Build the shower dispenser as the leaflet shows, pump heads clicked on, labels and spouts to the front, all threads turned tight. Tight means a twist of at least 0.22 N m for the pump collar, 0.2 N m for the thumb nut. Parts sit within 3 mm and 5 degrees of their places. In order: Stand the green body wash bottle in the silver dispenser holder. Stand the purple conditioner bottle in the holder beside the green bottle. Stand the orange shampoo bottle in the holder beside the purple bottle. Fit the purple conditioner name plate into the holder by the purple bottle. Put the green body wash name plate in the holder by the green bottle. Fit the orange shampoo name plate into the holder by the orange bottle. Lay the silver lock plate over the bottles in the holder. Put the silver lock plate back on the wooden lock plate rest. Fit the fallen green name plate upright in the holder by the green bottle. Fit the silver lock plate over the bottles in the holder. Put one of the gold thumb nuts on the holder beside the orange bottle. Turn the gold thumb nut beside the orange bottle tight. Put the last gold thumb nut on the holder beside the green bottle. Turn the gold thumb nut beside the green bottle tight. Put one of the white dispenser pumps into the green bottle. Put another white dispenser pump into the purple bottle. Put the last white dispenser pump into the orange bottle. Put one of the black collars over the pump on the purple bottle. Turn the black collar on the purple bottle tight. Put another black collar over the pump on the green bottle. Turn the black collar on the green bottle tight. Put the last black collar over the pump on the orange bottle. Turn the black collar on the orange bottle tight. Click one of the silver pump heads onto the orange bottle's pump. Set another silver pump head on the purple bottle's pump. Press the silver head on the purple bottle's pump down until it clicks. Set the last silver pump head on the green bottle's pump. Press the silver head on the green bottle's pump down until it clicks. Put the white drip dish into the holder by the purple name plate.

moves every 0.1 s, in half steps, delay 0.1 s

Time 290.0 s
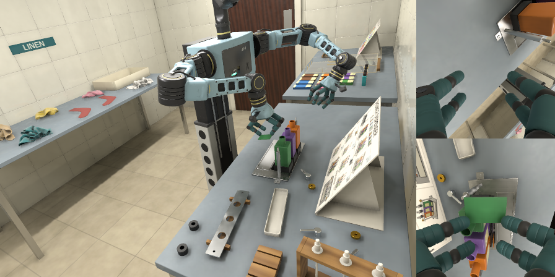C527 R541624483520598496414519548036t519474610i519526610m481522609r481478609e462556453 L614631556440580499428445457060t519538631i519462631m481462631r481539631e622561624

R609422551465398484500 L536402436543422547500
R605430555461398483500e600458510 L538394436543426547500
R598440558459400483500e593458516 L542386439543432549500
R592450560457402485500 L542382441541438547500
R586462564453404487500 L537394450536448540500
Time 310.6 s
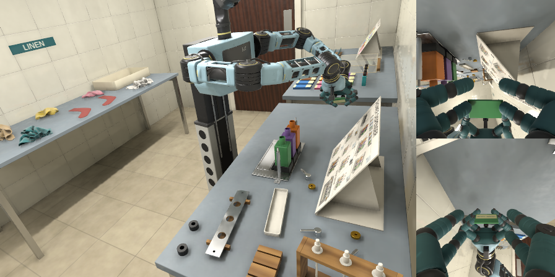C527 R620612518540579547413515548059t519462631i519538631m481538631r481463631e523562474 L629629530464550421586485451028t519523608i519479609m481474611r481526610e617567635

hold
R489482489 L499498510502504496500
R479464479 L497502520503510492500
R470448470 L485526517507522480500
R466436468 L469556508512536469500
R470424470 L456588499517554455500e524508441
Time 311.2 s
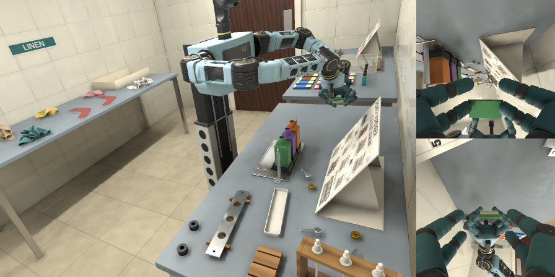C527 R617606515540579547414516548059t519462631i519538631m481538631r481463631e520560472 L628631533462554425581481445028t519523608i519479609m481474611r481526610e617566635

R477412477 L452608495522568445500
R487406485 L458614497526578438500
R492410494 L468610502528582434500
R494436500 L486600505528586432500
R494462502 L502586504531588430500
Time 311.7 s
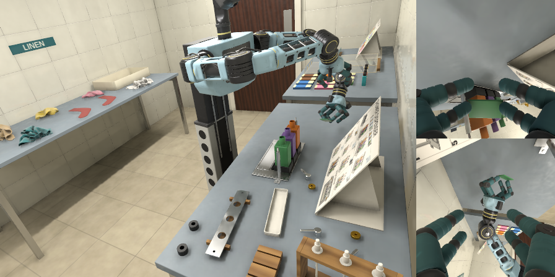C527 R614589511540579547414516548059t519462631i519538631m481538631r481463631e517552469 L620653533458579456534469411028t519523608i519479609m481474611r481526610e622569621

L524570504533588428500e511486384
Re504494504 L542554499533586426500e503480386
L552534497532576432500e498480400
L554516495528564440500e495494426
R496500502 L538504496519542459500
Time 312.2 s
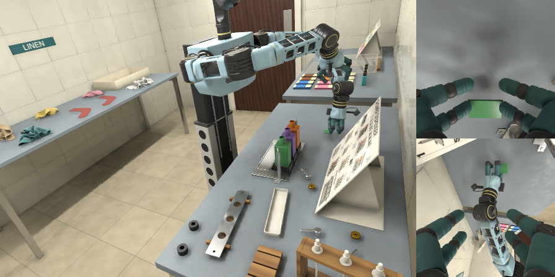C527 R614586511540579547414516548059t519462631i519538631m481538631r481463631e517550469 L627667534486599494467490406028t519523608i519479609m481474611r481526610e624567600

hold
hold
hold
hold
hold
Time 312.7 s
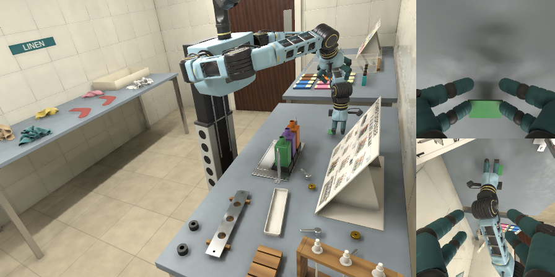C527 R614586511540579547414516548059t519462631i519538631m481538631r481463631e517550469 L631667534500600501454501411028t519523608i519479609m481474611r481526610e624566595

hold
hold
L496500502
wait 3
L496510500
L496522500
L496528500
L498524500
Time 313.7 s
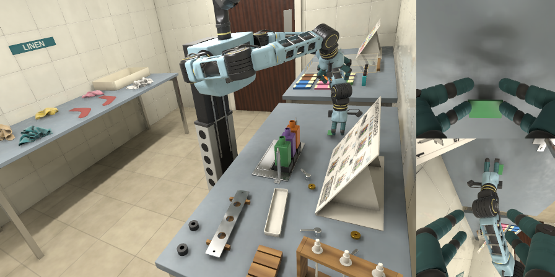C527 R614586511540579547414516548059t519462631i519538631m481538631r481463631e517550469 L631669534500600501454501411028t519523608i519479609m481474611r481526610e623567594

Lt500501501i500499501m500504499r500496499
Lt500503502i500496502m500501500r500499500
Lt500504503i500494502m500499501r500501501
Li500495502r500502501
Lt500502501
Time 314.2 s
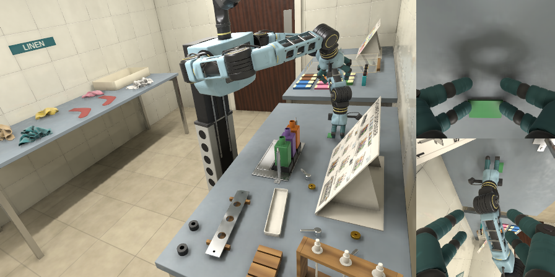C527 R614586511540579547414516548059t519462631i519538631m481538631r481463631e517550469 L631672534500600501454501411033t519525610i519476610m481474611r481526611e623569593

Lt500505504i500495504m500495504r500505504
hold
Lt500506504i500494504m500494504r500506504
L496496500t500505503i500496503m500496503r500504503
L496494500
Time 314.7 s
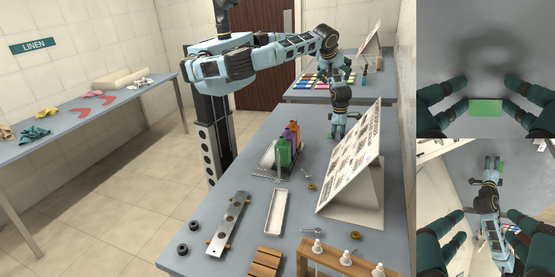C527 R614586511540579547414516548059t519462631i519538631m481538631r481463631e517550469 L631672534500600501454501411045t519530615i519469615m481469615r481531615e623569593

Lt500504502i500498501
hold
hold
hold
L496480502t500499500i500502500m500502500r500498500
L490460505t500496499i500506499m500506499r500494499
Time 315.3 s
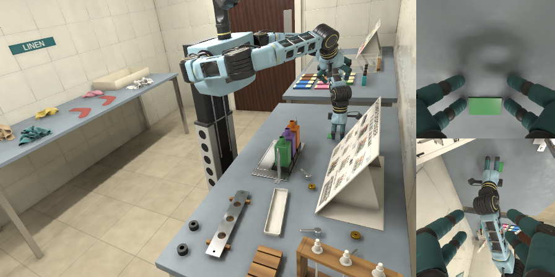C527 R614586511540579547414516548059t519462631i519538631m481538631r481463631e517550469 L631671534500600501454500411052t519534617i519466617m481466617r481534617e623569594

L471454516i500506498m500506498r500494498
L446462529t500496498i500505498m500505498r500495498
L429478538500500500500t500501500i500499500m500499500r500501500e505490544
L425490537498500500500t500498499i500502499m500502499r500498499e502506538
L444498527t500500499i500499499m500499499r500501499
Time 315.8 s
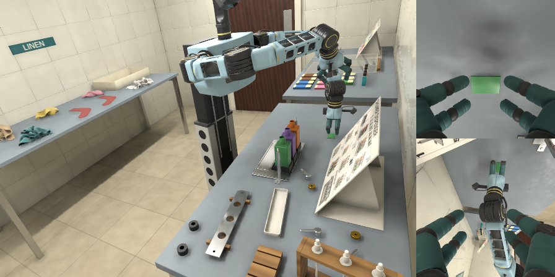C527 R614586511540579547413515548059t519462631i519538631m481538631r481463631e517550469 L625665538500600501454501411042t519530616i519472615m481472615r481528615e624564599

Lt500498498i500503498m500503498r500497498
L486500505t500498499i500503498m500503498r500497498
Lt500500499i500498500m500498500r500502500
Lt500499499i500501499m500501499r500499499
Lt500501500i500498500m500498500r500502500
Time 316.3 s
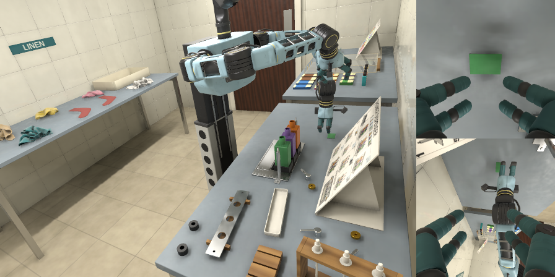C527 R614587511540579547413515548059t519462631i519538631m481538631r481463631e517549469 L618665541500600500454500411040t519529614i519473613m481473614r481527613e624565603

L498508502t500499499i500502498m500502498r500498498
L498524502t500497499i500504498m500504498r500496498
L498538500
L498542500t500500499i500498500m500498500r500502500
L498536500i500496501r500504501
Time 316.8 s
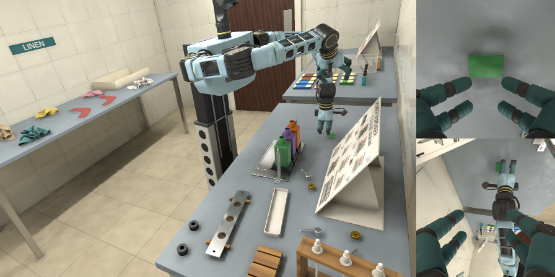C527 R614586511540579547414516548059t519462631i519538631m481538631r481463631e517549469 L618669541500600500454500411034t519526613i519476611m481476612r481524612e624567602

hold
Lt500501500
hold
hold
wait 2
L498502500
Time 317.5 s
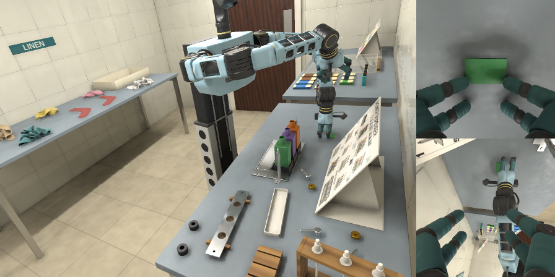C527 R614586511540579547414516548059t519462631i519538631m481538631r481463631e517549469 L618672541500600500454500411039t519528612i519472612m481472612r481528613e624569601

Lt500497497i500502497m500502497r500498497
hold
L498502502t500497498i500503498m500503498r500497498
Lt500499500i500501500m500501500r500499500
Lt500498499i500503499m500503499r500497499
Lt500496499i500505498m500504499r500496499
Lt500496498
Lm500503499r500497499
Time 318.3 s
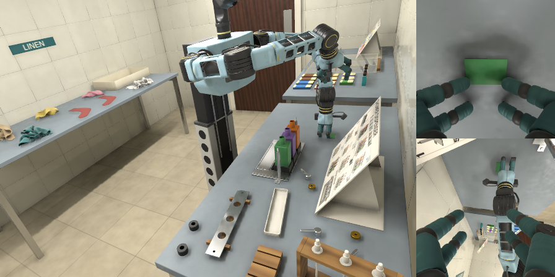C527 R614586511540579547414516548059t519462631i519538631m481538631r481463631e517549469 L618673541500600500454500411036t519526610i519474610m481477609r481524610e624569601

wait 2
L498496500
L498490500
L498482500
L498474500
L498470500
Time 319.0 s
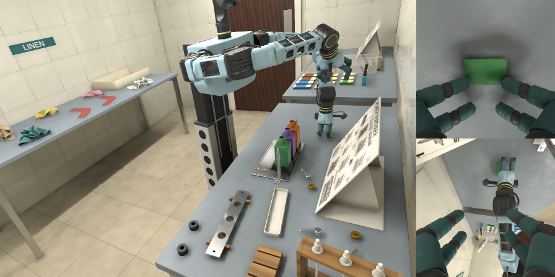C527 R614586511540579547413515548059t519462631i519538631m481538631r481463631e517549469 L618672541500600500454500411036t519526610i519474611m481479608r481521609e624569601

L498470500
L496478502
L498486502
hold
hold
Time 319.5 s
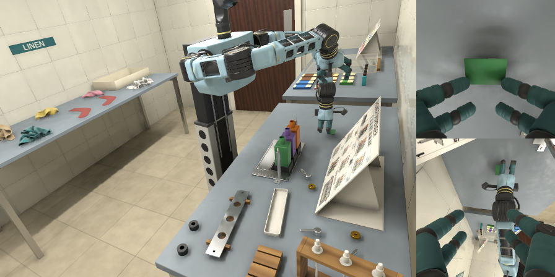C527 R614586511540579547414516548059t519462631i519538631m481538631r481463631e517549469 L618667541500600500454500411036t519526610i519474611m481479608r481521609e624567603

hold
R479524489512492501500 L486486495492516503500
R459550475524482502500 L477472490479534509500i500506497
R434582460538472502500 L467452484463558510500
R421600451548464501500 L461436480451576507500
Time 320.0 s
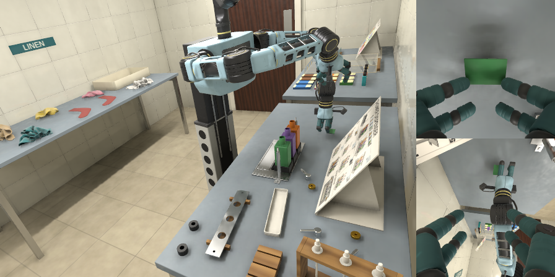C527 R612590510538577552412513545059t519462631i519538631m481538631r481463631e515553467 L617665541498600496448495415036t519526610i519474611m481479608r481521609e624566605

R419602451548464501500 L461422478444586500500
R428590459544470503500 L465412480440590492500
R451560475530480502500 L469406484439588482500
L473402488440584474500
L473400490442580466500
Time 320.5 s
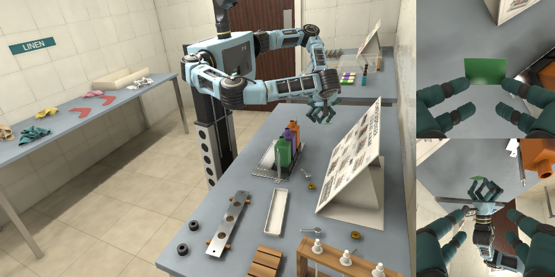C527 R598607501523557579404500527060t519462631i519538631m481538631r481462631e508572464 L610650536487593464411473463036t519526610i519474611m481479608r481521609e622563623

L472402492446576461500
L474414494454564461500
R496502502 L478430497464552466500
R501510514 L484456497477534477500
R504520528
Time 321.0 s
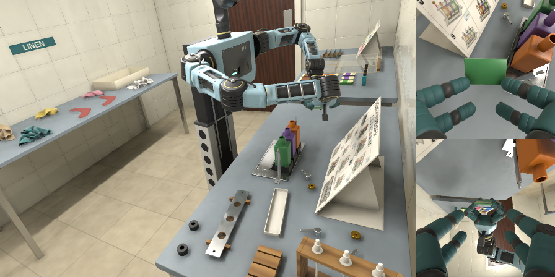C527 R596609501521555581403499526060t519462631i519538631m481538631r481462631e509573464 L605632534485579441402494517036t519526610i519474611m481479608r481521609e616561638

R509530547 L494490500494506496500
R512538559 L498496500
R512538559
R511534553
R506522534
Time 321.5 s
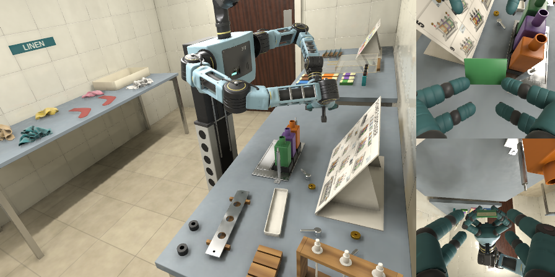C527 R599615509521555581403499525060t519462631i519538631m481538631r481462631e511576467 L604629533484577438403500525036t519526610i519474611m481479608r481521609e615561640

R501510518
hold
hold
hold
R499510514500498500500
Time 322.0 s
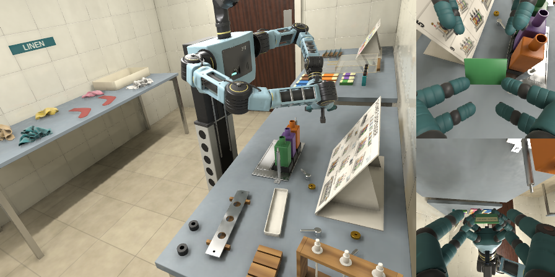C527 R600618514521555581403499525060t519462631i519538631m481538631r481462631e512578468 L604629533484577438403500525036t519526610i519474611m481479608r481521609e615561640

R500520526
R504526536498498500500
R506526538
R504522534
R502520528
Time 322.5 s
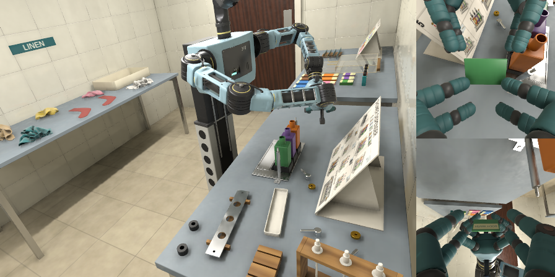C527 R601622520520556581403499524060t519462631i519538631m481538631r481462631e514580470 L604629533484577438403500525036t519526610i519474611m481479608r481521609e615561640

R501512518
hold
hold
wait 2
R496498502t500504500i500495500m500495500r500506500
R498498502t500513498i500481497m500481497r500519497
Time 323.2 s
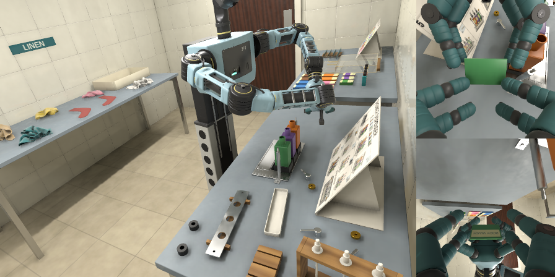C527 R602624522520556580403499524060t519462631i519538631m481538631r481462631e515581472 L604629533484577438403500525036t519526610i519474611m481479608r481521609e615561640

R498498502t500506500i500490499m500490499r500510499
Rt500497500i500503500m500504500r500496500
Rr500494500
Rm500505500r500494500
Ri500504500m500502500r500498500
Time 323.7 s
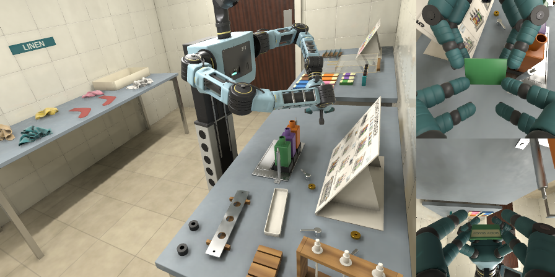C527 R602624523520556580403499524050t519466631i519532631m481534631r481466631e515581472 L604629533484577438403500525036t519526610i519474611m481479608r481521609e615561640

hold
Rt500505500i500495500m500495500r500505500
Ri500495500
Rt500505500i500495500m500495500r500505500
Rt500501500i500498500m500498500r500502500
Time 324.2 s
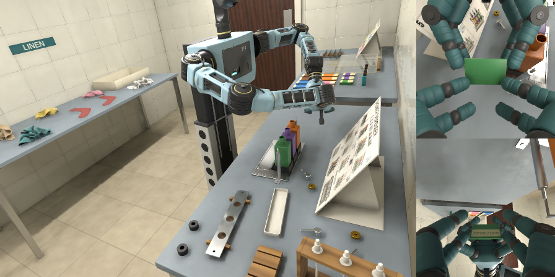C527 R602624523520556580403499524047t519469631i519531631m481533631r481467631e515581472 L604629533484577438403500525036t519526610i519474611m481479608r481521609e615561640

Rt500504500i500493499m500492499r500507499
Rt500509498i500485497m500484497r500515497
Rt500514497i500478494m500476494r500523494
Rt500498501i500504501m500498500r500502500
Rm500498500
Ri500514503
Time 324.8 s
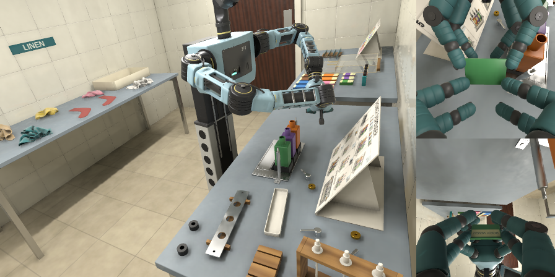C527 R602624523520556580403499524020t519479629i519515628m481531631r481469631e515581472 L604629533484577438403500525036t519526610i519474611m481479608r481521609e615561640

Rm500496499r500503500
Rr500504500
Rm500495499
Rm500494500r500505500
Lt500498499i500505497
Rr500506500 Lt500499500i500502499
Rm500493499r500506499 Lt500501501i500499501m500499500r500501500
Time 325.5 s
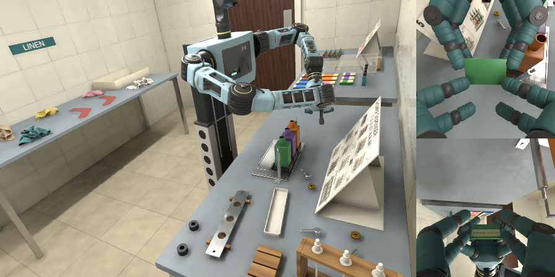C527 R602624523520556580403499524041t519471631i519529631m481532632r481469632e515581472 L604629533484577438403500525036t519526610i519474611m481479608r481521609e615561640

L496498502t500502502i500498502m500497500r500503500
Rm500492499r500506499
Rm500492498r500507499 Lt500501500i500500499m500495502r500505502
Rm500491498 Lt500501501i500499501m500494504r500505504
L498498500
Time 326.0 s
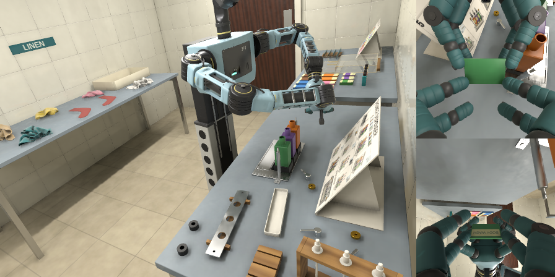C527 R602624523520556580403499524041t519471631i519529631m481531631r481469632e515581472 L604629534484577438403500525039t519527612i519473612m481476609r481525610e615561640

Rr500508498 L498496502t500504504i500495504m500494505r500506505
Rm500491498r500509498 L498494502t500504503m500495504
L498494504t500507505i500493505m500493506r500508505
Rr500510498 L498492506
Rm500490498 L498492506t500505504i500494504m500494504r500506504
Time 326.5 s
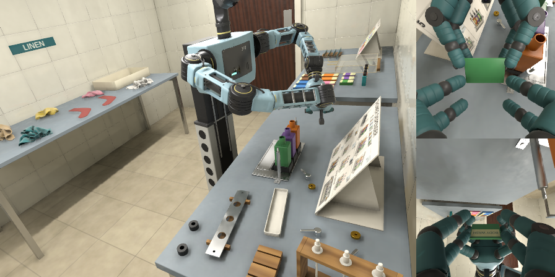C527 R602624523520556580403499524041t519471631i519529631m481531631r481469631e515581472 L604628534484577438403500525051t519534617i519466617m481467617r481533617e615561640

L499488508r500504503
Rr500511498 L499484512
Rm500489498 L501478516
L503474520
Rr500512498 L504468524
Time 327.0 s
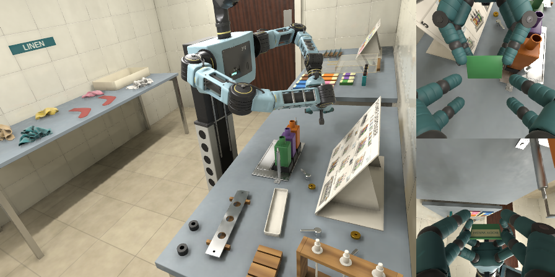C527 R602624523520556580403499524041t519471631i519529631m481531631r481469631e515581472 L605625536484577438403500525060t519538620i519462620m481462620r481538620e613561643

Rm500488498r500512497 L504466526
L502466526
Rr500513497 L502470524
Rm500487498
L499488508
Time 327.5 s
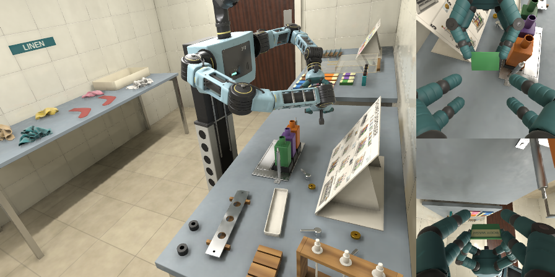C527 R602624523520556580403499524041t519471631i519529631m481531631r481469631e515581472 L606619541484577438403500525060t519538620i519462620m481462620r481538620e608560650

hold
Rm500486498r500514498
hold
Rm500486497r500514497
R490492493500500502500m500485497 L496482500
R483480481500502506500r500515497 L498448500e494502506
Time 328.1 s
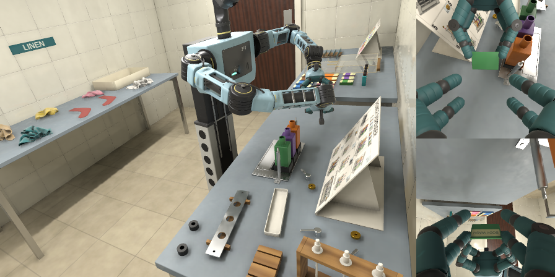C527 R602624523520556580403499524041t519471631i519529631m481531632r481470631e515581472 L606618542484577438403500525060t519538620i519462620m481462620r481538620e607560651

R466464474495506518500 L498408500e494500508
R444450472490510535500 L496372500e496496504
R420440473483518553500m500484496 L494356500e502492498
R400436470476528567500r500516497 L494362500
R386440465467538572500 L494392502
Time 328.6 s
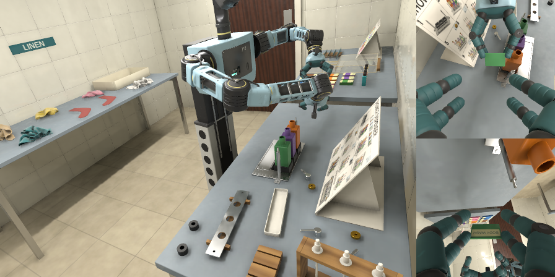C527 R592616518513564575407482532042t519471631i519529631m481531632r481470631e510574466 L607598542485577438403500524060t519538620i519462620m481462620r481538620e606560652

R380448458461546574500m500484496r500516496 L496434500
R379464454457552571500r500517496e438400468
R379478450454560567500m500483496e435406476 L496488500
R381496448450570559500e435412484
R383512446447578551500
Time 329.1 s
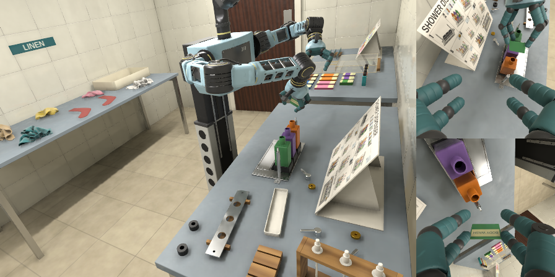C527 R569608508499585552441457569042t519471631i519529631m481530631r481469631e498555457 L606587542484577438403500525060t519538620i519462620m481462620r481538620e607558651

R387532445445586541500r500518496
R393550445444592531500m500483495
R401570448445598519500r500518495
R409588452448602505500m500482495r500519495
R422600461454596495500
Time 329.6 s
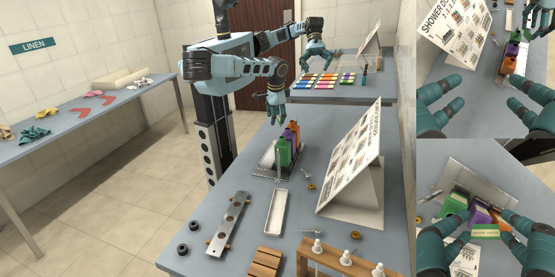C527 R548618497499599517504483598042t519471631i519529631m481530631r481469631e483543455 L606587542484577438403500525060t519538620i519462620m481462620r481538620e607559651

R438602472465582488500e475530490
R457610483477560487500r500519495e485570485
R474622492m500481495e497604486
R488628499r500520495e503618490 Le500500500
R494620502498506498500e500618498
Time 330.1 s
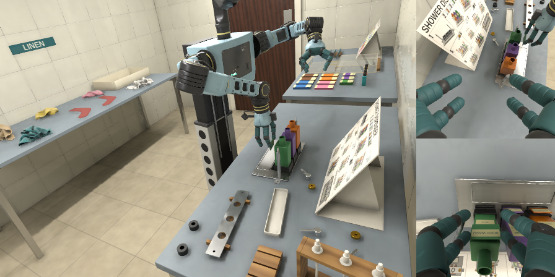C527 R538640491508600495548500588042t519471631i519529631m481530631r481470631e478550453 L606587542484577438403500525060t519538620i519462620m481462620r481538620e607558651

R496594502e496592502
R496556500m500480495
R496526500
Rr500521494
hold
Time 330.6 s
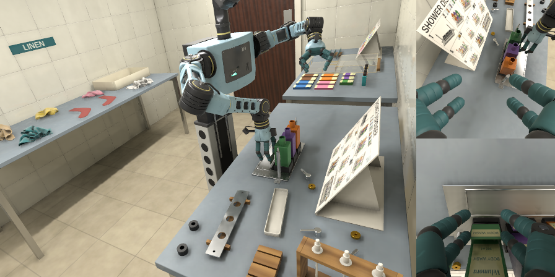C527 R538655491509599495549500587042t519471631i519529631m481530631r481470631e478567453 L606587542484577438403500525060t519538620i519462620m481462620r481538620e607558651

hold
Rm500479495
Rr500521494
R502502500496500502500r500522494
R510508499488502503500e524522506
R512514499486502503500m500478495e526532508
R508516501488502503500e518534507
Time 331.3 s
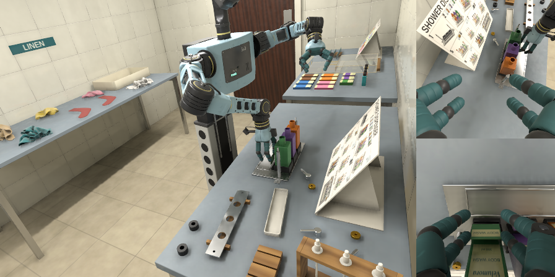C527 R538656491508599493549502587042t519471631i519529631m481530631r481470631e479568453 L606587542484577438403500525060t519538620i519462620m481462620r481538620e607558651

R504516500m500478494e506532506
R500512500m500477494e498528506
Rr500523494
R496502500
R494502502
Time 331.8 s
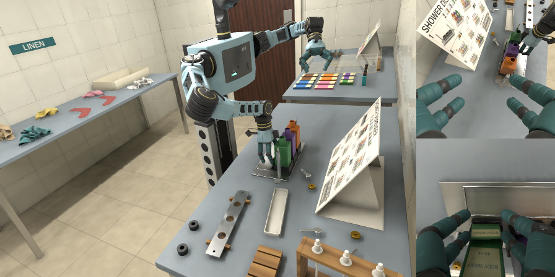C527 R540658491506599487550508586042t519471631i519529631m481530631r481470631e481574455 L606587542484577438403500525060t519538620i519462620m481462620r481538620e607558651

R492502503
R492502505m500476493r500523493
hold
R498502504r500524493
R502502502502500500500m500476493
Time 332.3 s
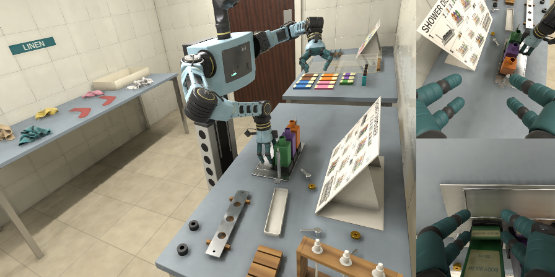C527 R539659491507599487550508586042t519471631i519529631m481530631r481470631e480574455 L606587542484577438403500525060t519538620i519462620m481462620r481538620e607558651

R504504500504500498500
R504504498506500496500
R500504496508500495500m500475493
R496504496508500495500
R496502496506500494500r500525493
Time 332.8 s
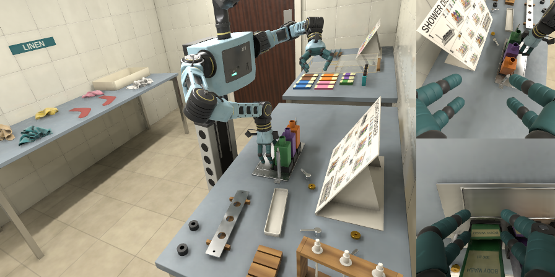C527 R540659491508599490550505586042t519471631i519529631m481530631r481470631e479575455 L606587542484577438403500525060t519538620i519462620m481462620r481538620e607558651

hold
R498500498502500498500
hold
Rm500474492
Rr500526492
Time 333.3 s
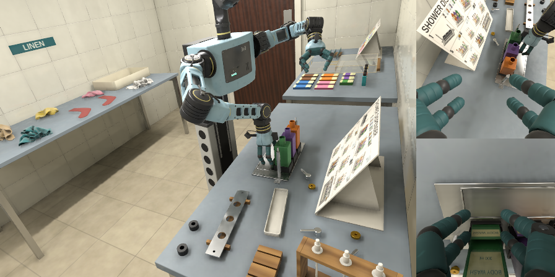C527 R540660491510599493550501586042t519471631i519529631m481530631r481470631e476575454 L606587542484577438403500525060t519538620i519462620m481462620r481538620e607558651

hold
R498502502
R498506502
R498508502m500473492
R498506500
R498504500r500527492
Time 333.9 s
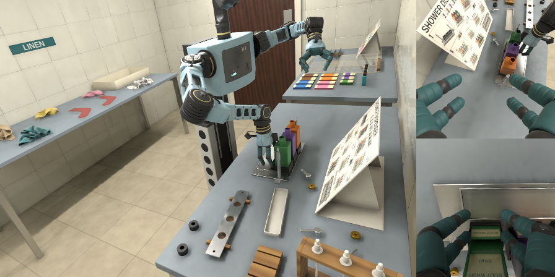C527 R540661491510599493550501586042t519471631i519529631m481530631r481470631e477575454 L606587542484577438403500525060t519538620i519462620m481462620r481538620e607558651

Rt500494500i500506500m500478494r500521494
Rt500490500i500510500m500483495r500516495
Rm500485496r500515496
Ri500505500m500486496r500514496
Rm500488497r500512497
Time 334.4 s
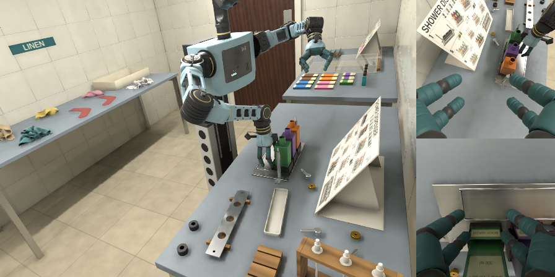C527 R540661491510599493550501586059t519462631i519537631m481530631r481469631e477575455 L606587542484577438403500525060t519538620i519462620m481462620r481538620e607558651

Rm500489497r500511497
Rm500491498r500510498
Rm500492498r500508498
Rm500493498r500507499
Rm500495499r500505499
Rm500496499r500504499
Rm500497500r500502500
Rm500499500r500501500
Rm500500501r500501500
Rm500501500r500499500
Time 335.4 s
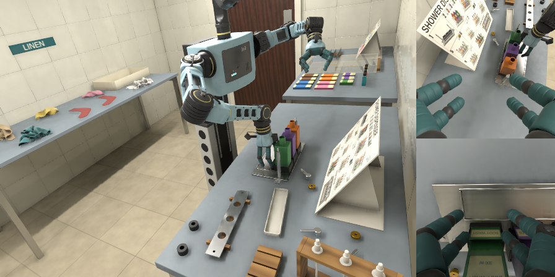C527 R540661491510599493550501586060t519462631i519538631m481532631r481468631e477575455 L606587542484577438403500525060t519538620i519462620m481462620r481538620e607558651

Rm500502500r500498500
Rm500503500r500497501
Rm500504500r500495501
Rm500504500r500495500
Rm500504500
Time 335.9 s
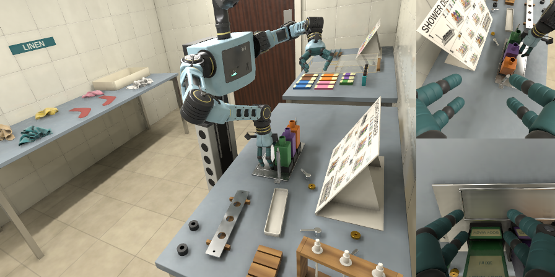C527 R540661491510599493550501586060t519462631i519538631m481536631r481464631e477575455 L606587542484577438403500525060t519538620i519462620m481462620r481538620e607558651

hold
Rr500499500
hold
hold
hold
